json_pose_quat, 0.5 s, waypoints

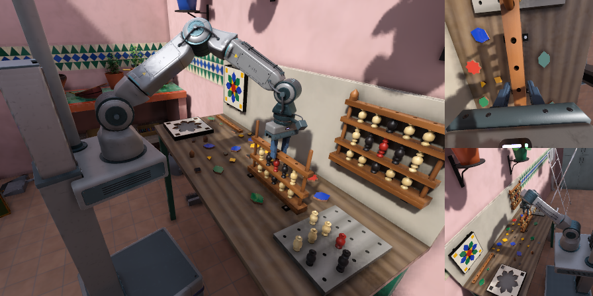R 479 -387 161, 1 1 -100, -98 21 0, 36. Base. Camera -128 -800 564, 56 68 -48, 77 -64 1
{"arm": {"position": [0.479, -0.387, 0.161], "rotation": [0.005, -0.630, 0.777, 0.002], "gripper": 0.036}, "base": [0.000, 0.000, 0.000]}

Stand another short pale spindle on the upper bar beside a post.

{"arm": {"position": [0.474, -0.386, 0.189], "rotation": [0.003, -0.640, 0.769, -0.001]}}
